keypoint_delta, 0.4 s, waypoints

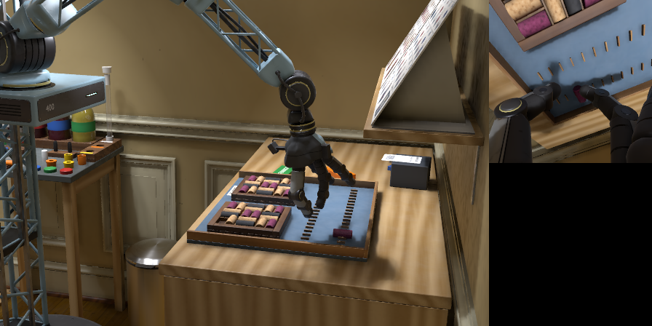R 171 525 1496, 18 98 3, 62 -14 77, 28, tips 0 -27 176, 30 123 158, 0 25 178, -30 124 157. Camera 616, 0 27 96, 100 -1 0

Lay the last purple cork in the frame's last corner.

R564521489520497492485502510t500500500i500502499m500500500r500500500
